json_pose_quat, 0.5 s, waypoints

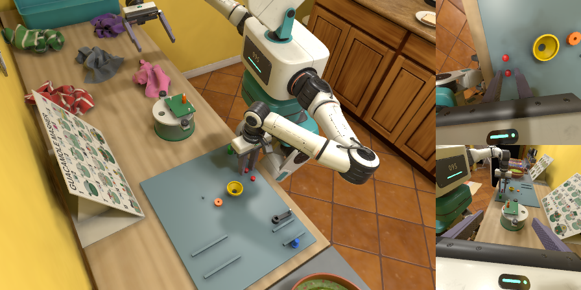R 464 -215 242, -16 89 -43, 98 17 0, 128. L 308 306 26, 0 0 -100, 99 17 0, 32. Base. Camera 696 851 893, -29 -59 -75, -92 39 6
{"right": {"position": [0.464, -0.215, 0.242], "rotation": [0.410, -0.543, -0.647, -0.344], "gripper": 0.128}, "left": {"position": [0.308, 0.306, 0.026], "rotation": [0.002, -0.646, -0.764, 0.000], "gripper": 0.032}, "base": [0.000, 0.000, 0.000]}

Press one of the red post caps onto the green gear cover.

{"left": {"position": [0.307, 0.306, 0.026], "rotation": [0.002, -0.649, -0.761, 0.000], "gripper": 0.000}}
